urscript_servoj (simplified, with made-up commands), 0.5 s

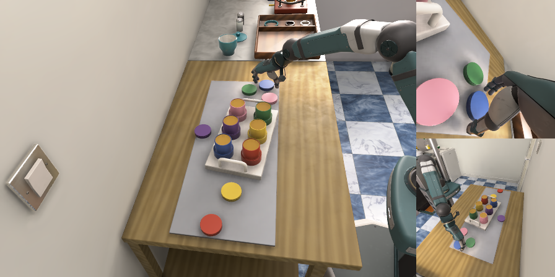R joints 32 35 86 19 -26, 631 -351 30, -6 -27 -96, 98 -20 0, 78, tips 15 1 125, 21 93 126, 4 93 126. Torso joints 489. Base. Camera 400 683 806, 32 -62 -72, -92 -37 -10
servoj([0.5500, 0.6178, 1.5010, 0.3306, -0.4454])
rq_move(49)
set_thumb([0.015, 0.001, 0.125])
set_index([0.021, 0.093, 0.126])
set_middle([0.004, 0.093, 0.126])
set_torso([0.489])
set_base([0.000, 0.000, 0.0000])

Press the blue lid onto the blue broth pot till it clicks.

servoj([0.5495, 0.6267, 1.5070, 0.3149, -0.4450])
rq_move(102)
set_thumb([0.015, 0.012, 0.125])
set_index([0.021, 0.082, 0.126])
set_middle([0.005, 0.082, 0.126])
set_base([0.000, 0.000, 0.0003])
